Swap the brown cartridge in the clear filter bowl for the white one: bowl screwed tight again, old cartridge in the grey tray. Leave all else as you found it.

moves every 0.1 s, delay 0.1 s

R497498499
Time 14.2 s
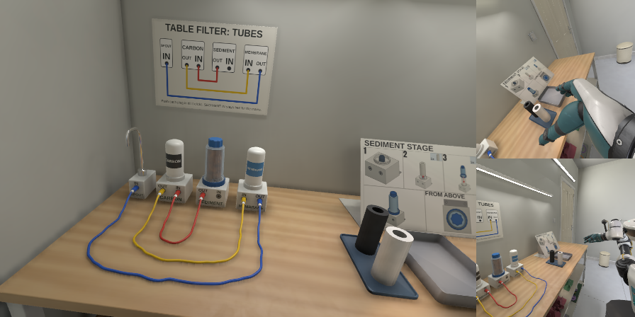C520 R582535292490548587599500512096t515488623i521606624m504606625r487607622l472604602e626540216 E483505

E493510
E477535
E456567
R498497499 E440592
E436598
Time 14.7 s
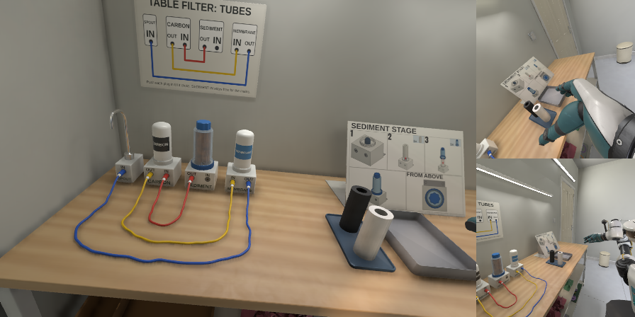C526 R577532298484548586598500519096t515488623i521606624m504606625r487607622l472604602e626538225 E479511

E447581
hold
hold
hold
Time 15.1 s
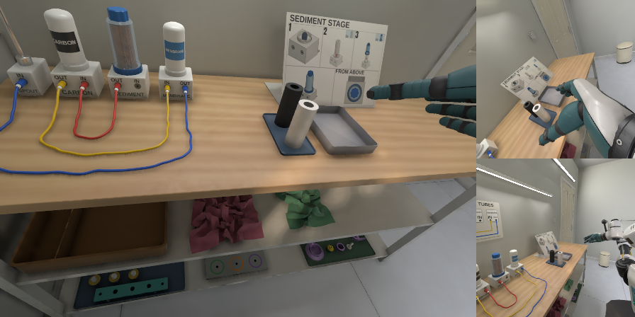C544 R557525316465548580591500540096t515488623i521606624m504606625r487607622l472604602e622531256 E465531

hold
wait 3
R498497498
R498494497e500498502
R498489497e501492502
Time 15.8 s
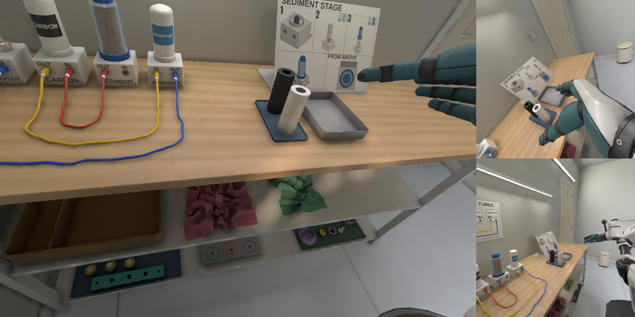C546 R556525317463548580591500542096t515488623i521606624m504606625r487607622l472604602e621531259 E464533

R499483497501500500500e502485502
R498479497e502480504
R498476497e503474501
R498473497e503466493
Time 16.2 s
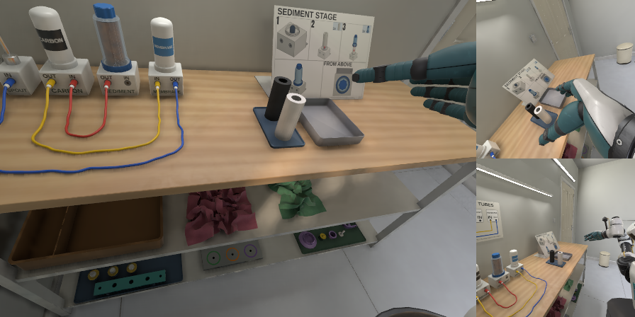C545 R554525319463547580591500542096t515488623i521606624m504606625r487607622l472604602e620530260 E464533

R498469498e502459483
R497470498e502461485
R497473498e502468494
R497477498500500501500e502473500
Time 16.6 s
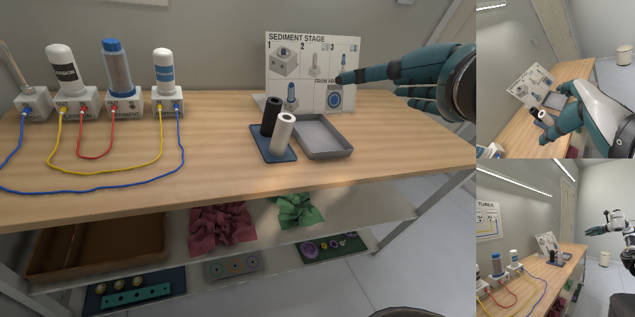C542 R550526325462547580590500543096t515488623i521606624m504606625r487607622l472604602e617526259 E464533

R497476499e502472499
R497476499e502470498
R497476499e502471500
R497475499e501471499
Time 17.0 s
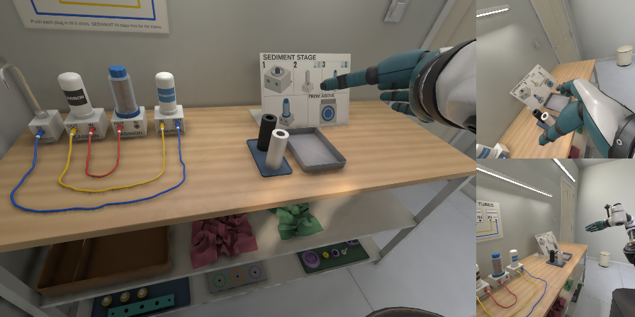C540 R546528329462547580590501543096t515488623i521606624m504606625r487607622l472604602e614524261 E464533

R497476499e502473500
R497475500e501471498
R497477500e501472499
R497477500e501473499
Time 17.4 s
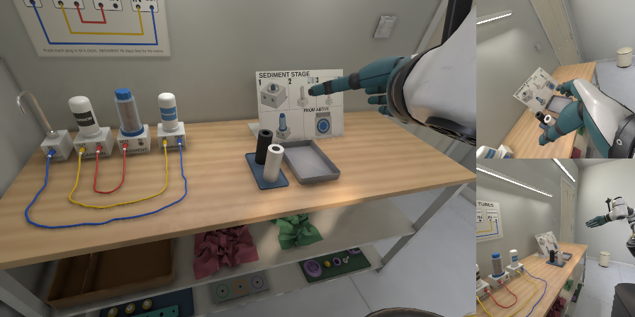C538 R543530334461547580590501543096t515488623i521606624m504606625r487607622l472604602e611521263 E464533

R497478499e501475500
R497478499e501475501
R497476500e501473500
R497475500e500472499
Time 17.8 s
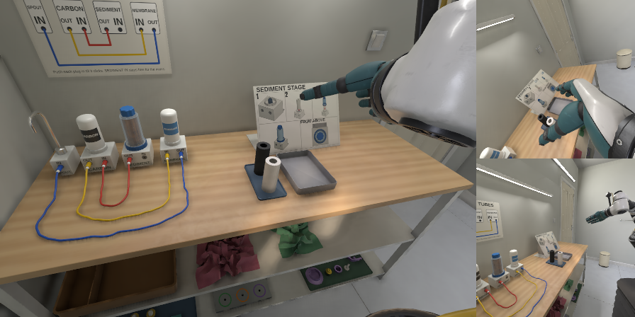C537 R541531337461547580590500543096t515488623i521606624m504606625r487607622l472604602e608519264 E464533

R496476500500500499500e500474501
R496477500e501475503
R496476501e501474502
R497476501e501475502
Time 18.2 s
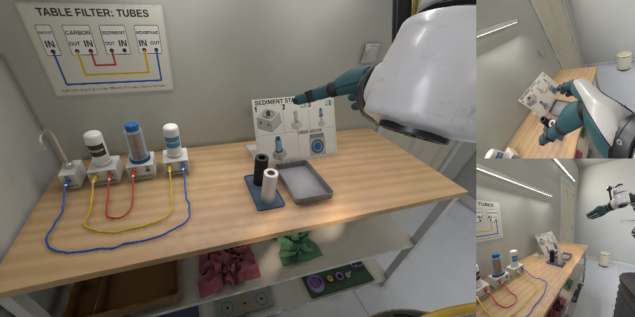C535 R538532340462547579590500544096t515488623i521606624m504606625r487607622l472604602e606516265 E464533

R496476500e501476502
R496476500e501476502
R496476500e501477504
R496476501e502477504
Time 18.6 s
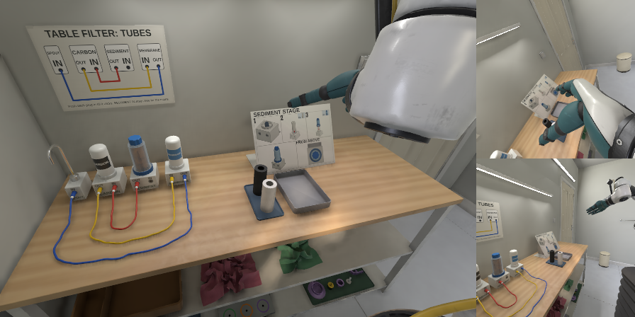C534 R537533342462547580590500543096t515488623i521606624m504606625r487607622l472604602e603514265 E464533

R496477500e502479505
R496480500499500500500e503482508
R496484500e505486512
R497488501e504492511
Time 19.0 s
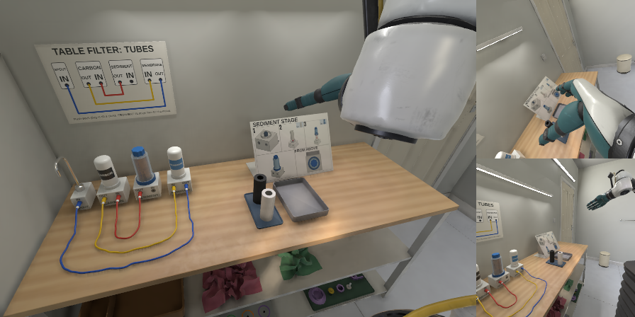C534 R535534344462547579590500544096t515488623i521606624m504606625r487607622l472604602e602513267 E464533

R497493501e503499509
hold
hold
hold
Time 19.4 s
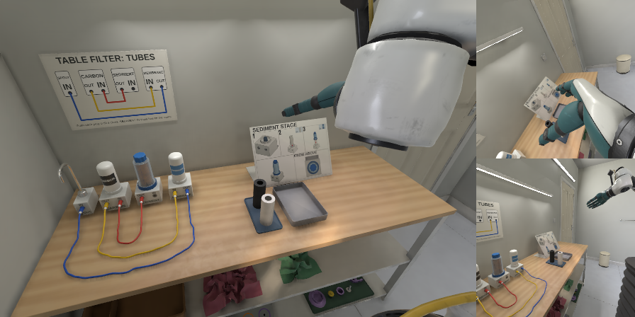C534 R535536345462548579590500544096t515488623i521606624m504606625r487607622l472604602e602514269 E464533

hold
Ri501500500r500492501l500499501
Ri502500500m501500500r500462496l502480507
Rm502500500r502437471l505448499
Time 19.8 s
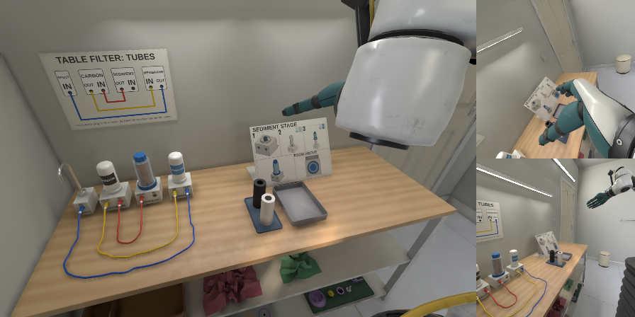C534 R535536345462548579590500543096t515488623i522606624m504606625r487602622l472603603e602514269 E464533

Ri502500500m502500500r502445450l507437472
Rr502471450l505457453
Rr501494471l502484460
Rl500500480
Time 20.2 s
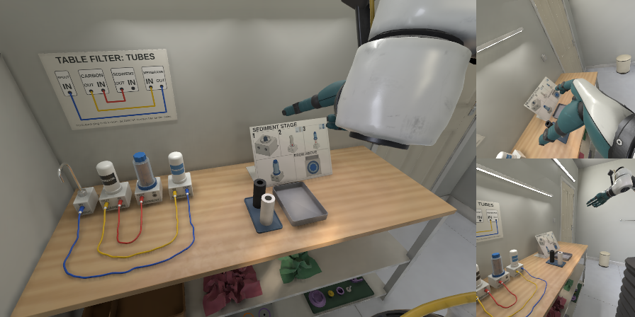C534 R535536345462548579590500543096t515488623i524605624m506606625r489540572l479538571e602514269 E464533

Rr501501497l501500497
R496498500r500500498l501500498
R493499502499499502500r500500499l501500498
R489501504498498505500l500500498
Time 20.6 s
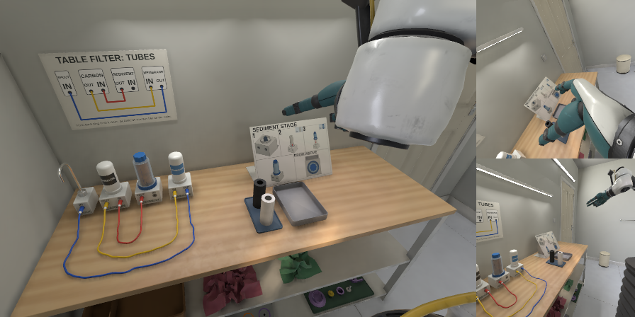C534 R535536345462548579590500544096t515488623i524605624m506606625r490540567l479539562e602514269 E464533

R484503507496497509500
R479505510494495513500
R473507513492494518500
R469508516490494522500
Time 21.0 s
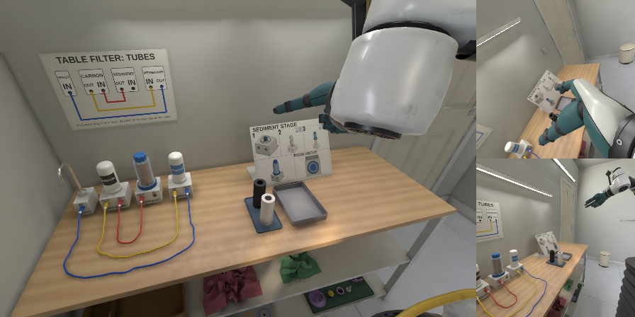C533 R530538347453547575587513547096t515488623i524605624m506606625r490540566l479539560e602515273 E464533

R465509517488494526500
R462509518486494530500
R461509520483495533500
R460509522480497536500
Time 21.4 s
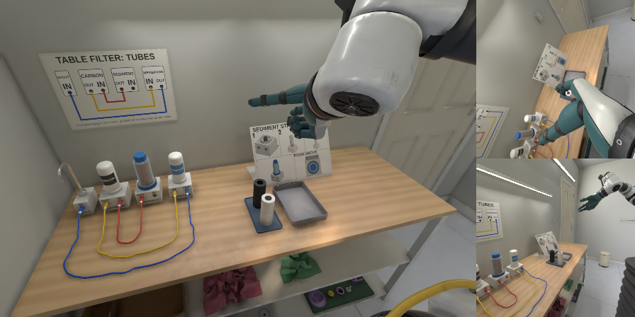C534 R517541353433537564573548549096t515488623i524605624m506606625r490540566l479539560e602522285 E464533

R462510525478499539500
R465510527477501540500
R468511531474504541500
R473513535472506541500
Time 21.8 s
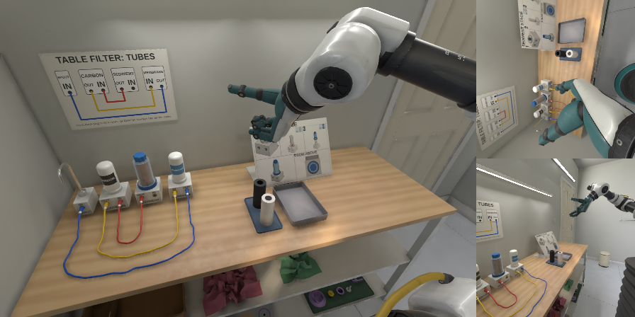C534 R503545362417514554534589529096t515488623i524605624m506606625r490540566l479539560e600537301 E464533

R479516538471509541500
R485521541470511541500
R492527544469514540500
R498533545469515537500
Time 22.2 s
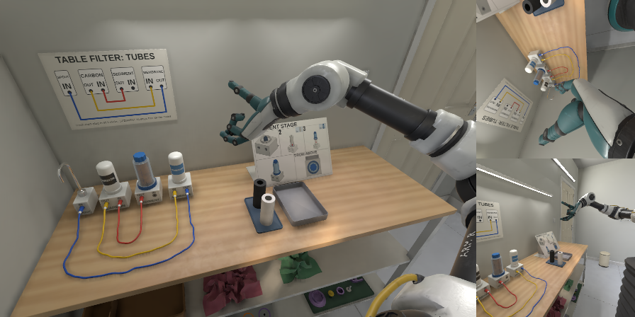C534 R495551377423491563479597489096t515488623i524605624m506606625r490540566l479539560e596556310 E464533

R504540545469517535500
R509545542470517532500
R513550537472518529500
R516553532474518526500
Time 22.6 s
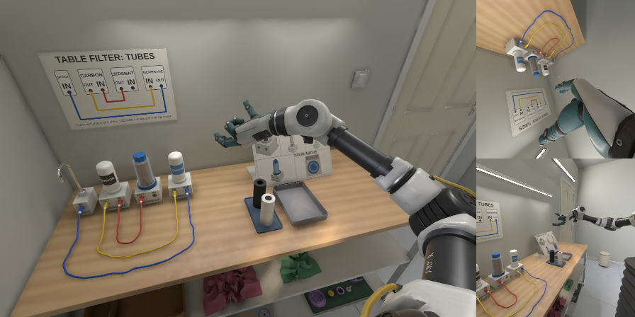C534 R498567396445490583432564463096t515488623i524605624m506606625r490540566l479539560e591579313 E464533

R517553526476517523500
R517551521479516519500
R516547516482514516500
R514540511485512513500
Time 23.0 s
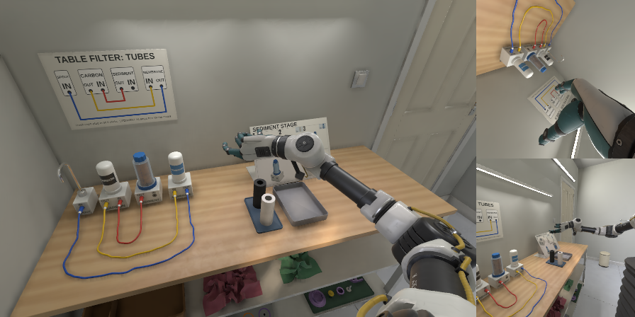C534 R505589408467506594409524467096t515488623i524605624m506606625r490540566l479539560e587593310 E464533

R511531506489509510500
R507520503493506506500
R503510501496504503500
R500502500
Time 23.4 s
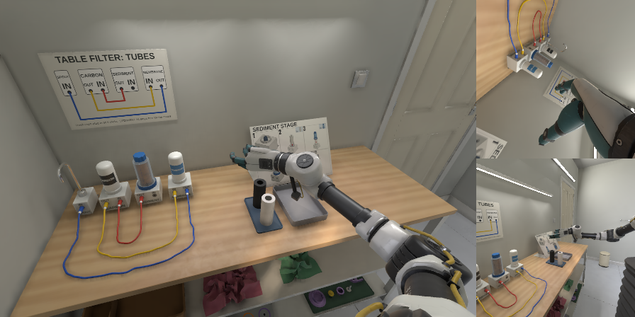C534 R511604412478518596403505476096t515488623i524605624m506606625r490540566l479539560e585601306 E464533

hold
hold
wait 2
R498497498
R498496498
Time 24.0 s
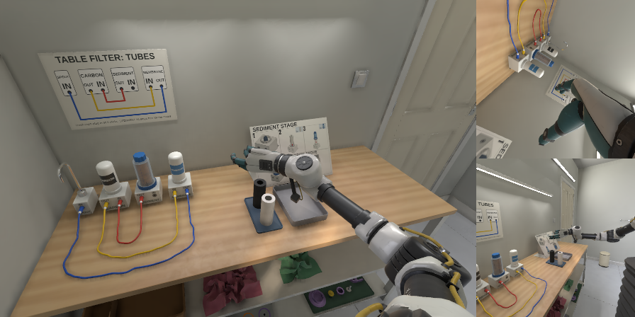C534 R511605412479519596403504478096t515488623i524605624m506606625r490540566l479539560e585601306 E464533

R498496498
hold
hold
hold
R498499500500503504500t500509501i500492501m500491500
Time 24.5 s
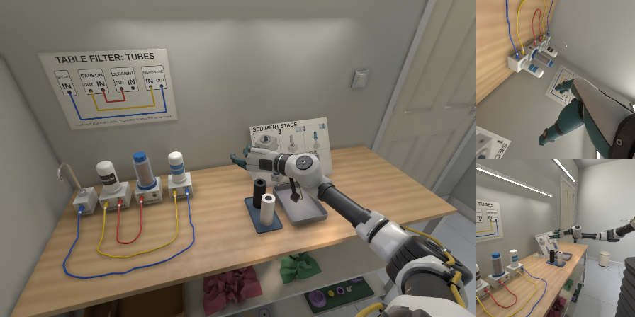C534 R511604412479519596403504478096t515488623i524605624m506606625r490540566l479539560e585600306 E464533

R497499501501507508500t500512501m500488500
R496500501501512513500t500508501i500493501
R496500501502516516500t500504500i500496500
R498499500502519519500t500509501i500495501m500496500r500500499l500501499
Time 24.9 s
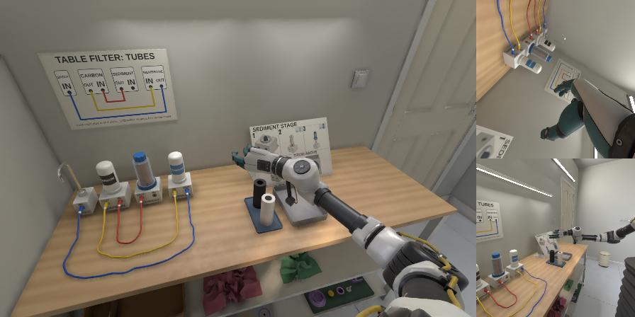C534 R511605413488516598401492489083t515498624i524597626m506595625r490540566l479539560e582607303 E464533

R500498500502521520500t500501500i500498500m500499500r500501500
R502498498501523522500
R503496495499528529500m500501500r500500501
R504492492497531536500
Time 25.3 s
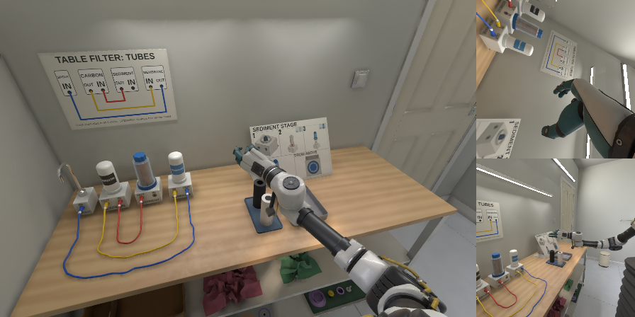C534 R513605413513515598409464518079t515500625i524594626m506593625r490541566l478539559e572620298 E464533

R505493491494530540500
R506494490492529541500
R507495489490528542500
R507495489489528542500
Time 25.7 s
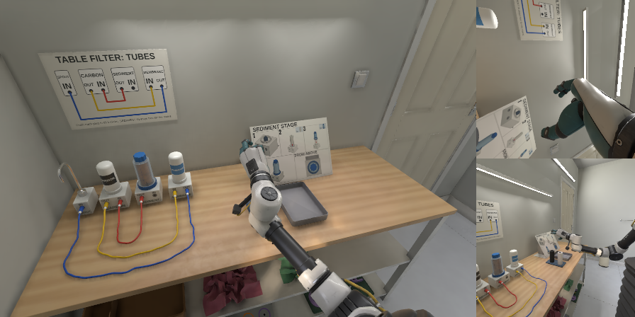C534 R517605410535535587447431549080t515499624i524595626m506594625r490540566l478539559e556629295 E464533

R507496489488527539500
R506497488488525535500
R505497488489521529500
R503497490491517522500
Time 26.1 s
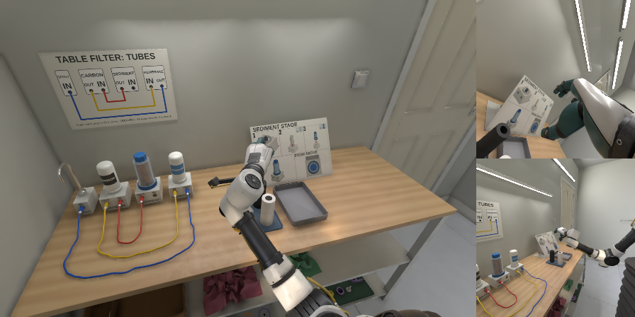C534 R520606404533571562515431570080t515499624i524595626m506594625r490540566l478539559e535630299 E464533

R502497492493513515500
R500498493495509510500
hold
hold
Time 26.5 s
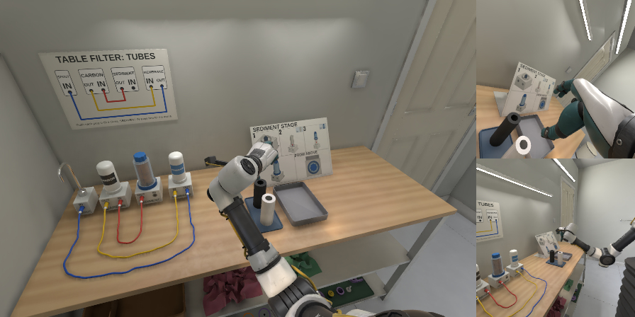C534 R520606401528581551538442572080t515499624i524595626m506594625r490540566l478539559e530628302 E464533

R500497499
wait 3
R500498498
R501499498
hold
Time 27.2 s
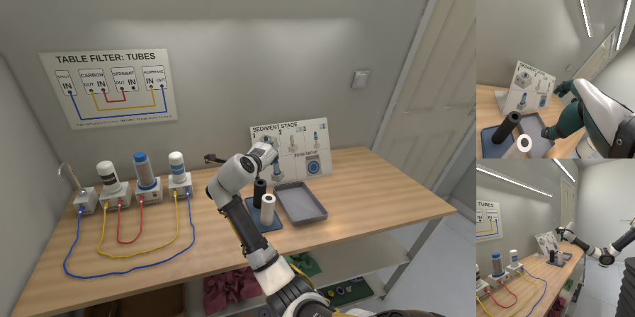C534 R520606401527582551540442572080t515499624i524595626m506594625r490540566l478539559e529628303 E464533

hold
hold
B501500501
B506500506
B513499515
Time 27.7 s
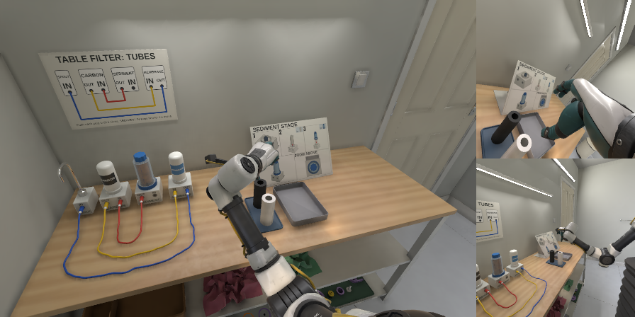C534 R521606401527582551540442572080t515499624i524595626m506594625r490540566l478539559e530628303 E464533

R498499500499500500500 B522499525
B530498534
B537498542
B543499549
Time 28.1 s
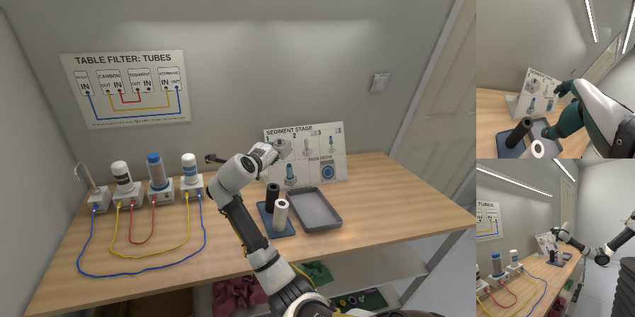C533 R520606401527582550540443572080t515499624i524595626m506594625r490540566l478539559e529628304 E464533

B547499553
B549499555
B548499555
B548499554
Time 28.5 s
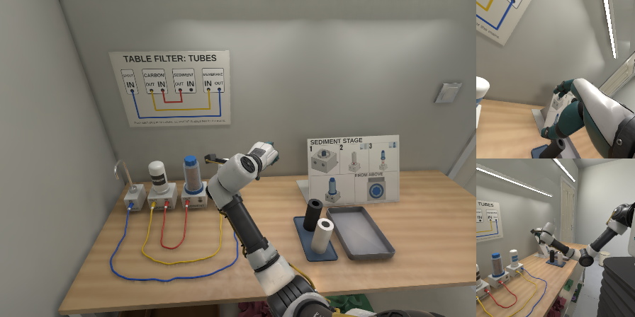C534 R521606400527582550540443572080t515499624i524595626m506594625r490540566l478539559e529628302 E464533

B544499550
B540499545
B534499538
B527498530
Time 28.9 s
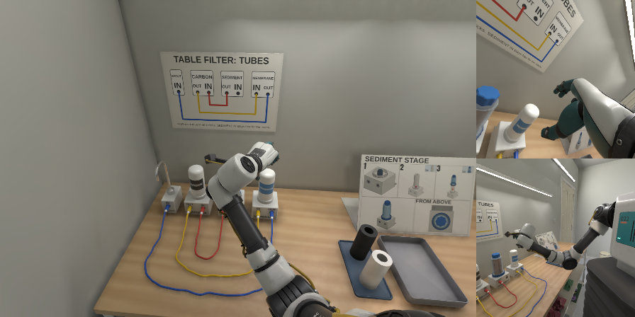C534 R521606400527582550540443572080t515499624i524595626m506594625r490540566l478539559e530628301 E464533

B518499521
B509499511
R501497497
hold
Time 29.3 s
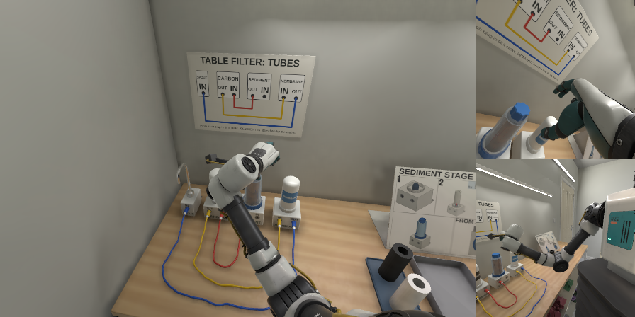C534 R521606399527582550540443572080t515499624i524595626m506594625r490540566l478539559e531628301 E464533

hold
hold
hold
hold
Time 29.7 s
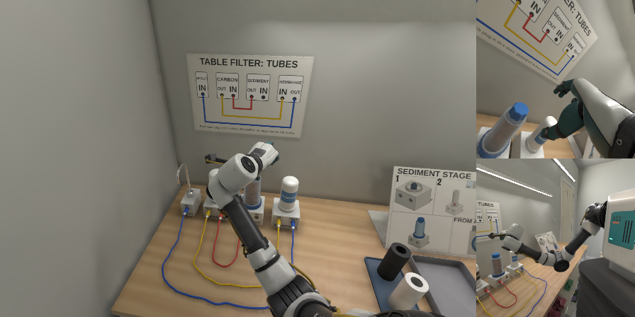C534 R521606401527582550540443572080t515499624i524595626m506594625r490540566l478539559e529628303 E464533

hold
hold
R500498498t500501500m500499500
R499499501498503501500t500505500i500496500m500495500
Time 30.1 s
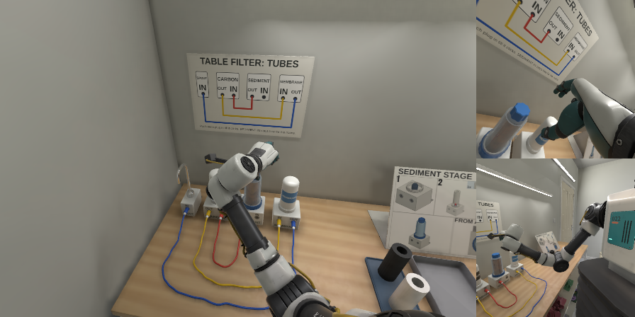C534 R521606401527582550540443572080t515499624i524595626m506594625r490540566l478539559e530628303 E464533

R498500504496506503500
R496501508493509505500t500505500i500496500m500495500
R494502511490512506500t500504500i500496500
R493503514488516509500t500504500i500499500m500498500r500500499
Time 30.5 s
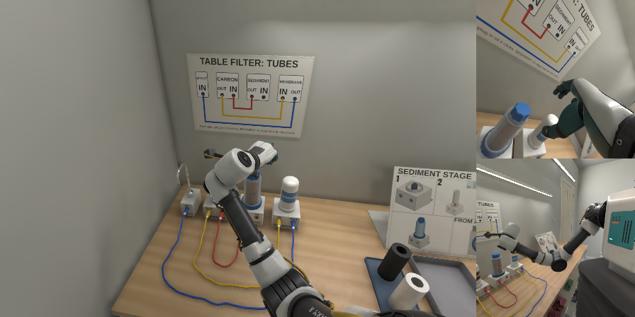C534 R520607402527586544547449572071t515504624i524591626m506589625r490540566l478539559e525625306 E464533

R493504517486520511500t500515500i499494500m500493499r500500497l501500499
R494505517486521513500t500505500i500498500m500497500r500500499l501500500
R494506517487521514500t500497500i500499500m500501500r500500501
R495508516489522515500t500492500
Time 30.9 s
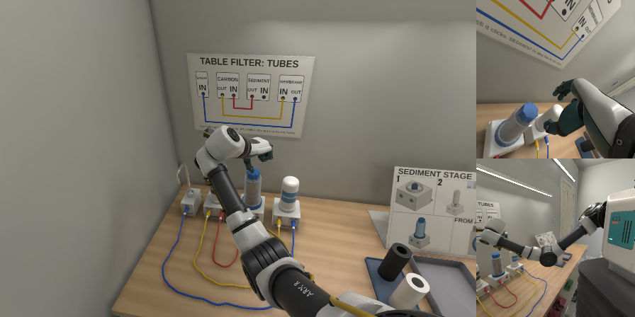C534 R518610408522595521570470565056t515514625i523586626m506584625r490540565l479539559e515612318 E464533

R496511515491523515500r500500501
R497515512493523513500
R497519509496522510500
R498522504498519506500
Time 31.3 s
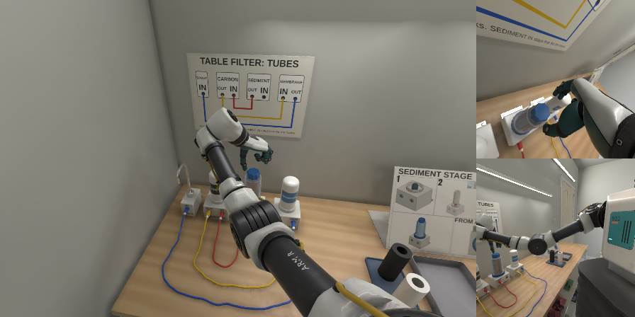C534 R515615414506600503591493542066t515507625i524587626m506587625r490540566l479539559e509594327 E464533

R499522501499516503500
R500517498500511501500
R500510498501507501500
R500505497
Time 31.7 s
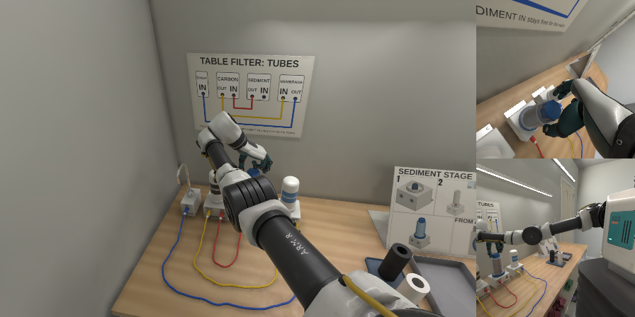C534 R515624416500600500598500520066t515507625i524587626m506587625r490540566l479539559e506581331 E464533

R500500498500501500500
hold
hold
hold
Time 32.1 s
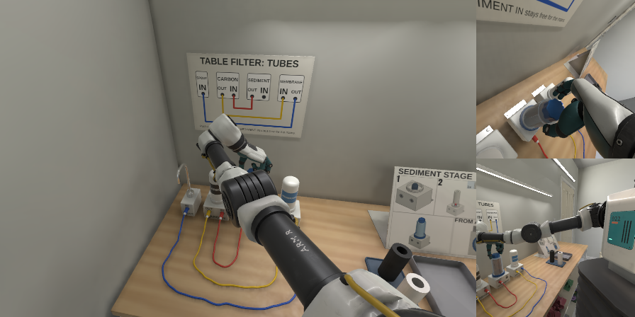C534 R515626416500600500599500517066t515507625i524587626m506587625r490540566l479539559e505579332 E464533

hold
hold
R500497496
hold
R500498496
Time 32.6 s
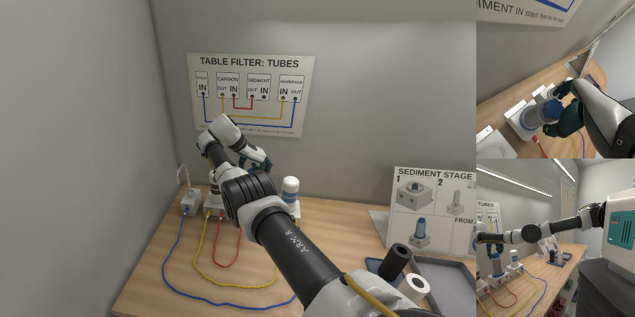C534 R515626416500600500599500517066t515507625i524587626m506587625r490540566l479539559e505579331 E464533

hold
hold
hold
Rt500505500i500496500m500495500
hold
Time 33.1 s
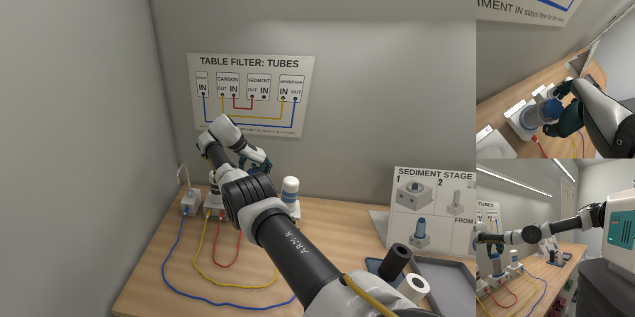C534 R515626415500600500599500517066t515507625i524587626m506587625r490540566l479539559e505581331 E464533

Ri500496500m500495500
R500498497500499500500t500504500i500496500m500495500
Rt500504500i500495500m500495500
Rm500495500
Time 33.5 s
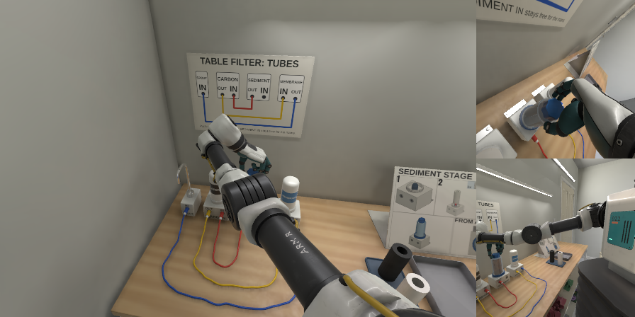C534 R514626415500600500598500518054t515512625i524582626m506581625r490540566l479539559e505581331 E464533

Rt500504500i500495500m500495500
R500498498501499500500t500504500i500495500m500495500
R500498498501496500500t500504500i500494500m500495500
R500498498500491500500t500504500i500494500m501500500
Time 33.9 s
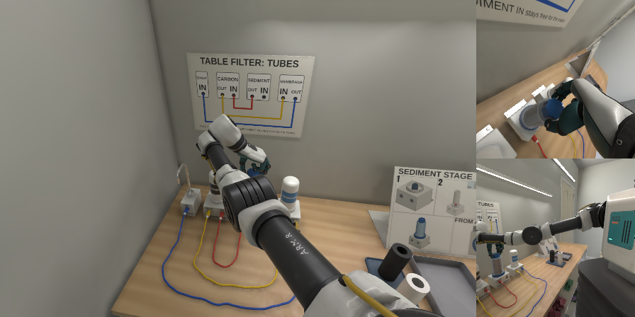C534 R515626415500600500598500519044t515517625i524576626m506575625r490540566l479539559e506582331 E464533

R500498498500482500500t500504500i500494500m500501500
R500498498500473500500t500501500i500499500
R500498497500463500500t500514497i499491498m500492498r500500499
R500498497500457500500t501531491i498483495m500483495r500500497l500500497
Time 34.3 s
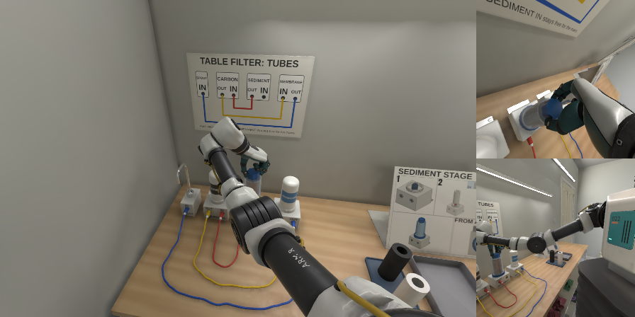C534 R515626415500600500589500545041t516519625i524574626m506576625r490540566l479539559e510594327 E464533

R501498497500452500500t503543482i498476492m499478491
R500497498500447500500t498542483m500480493r500500497
R500497499500444500500t495542482i498475492m500480492r500500497l501500498
R499497499500443500500t494542483r500500497l501501498
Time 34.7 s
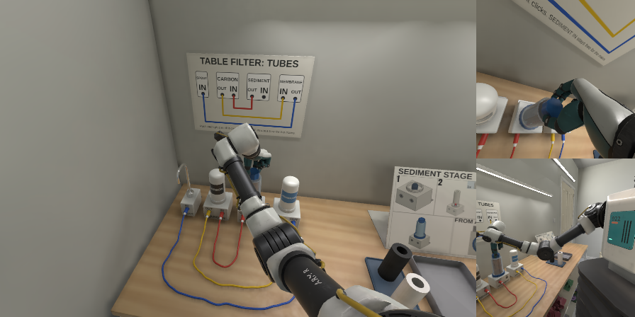C534 R515626415501600500541500591035t522522624i524572625m506571625r490540563l479540556e522609322 E464533

R500497498500443501500i497476493r500500497l501501498
R501498498500444501500t499542482r500500497l500500498
R501498498500445501500
R501498499500447501500r500501497l500500498
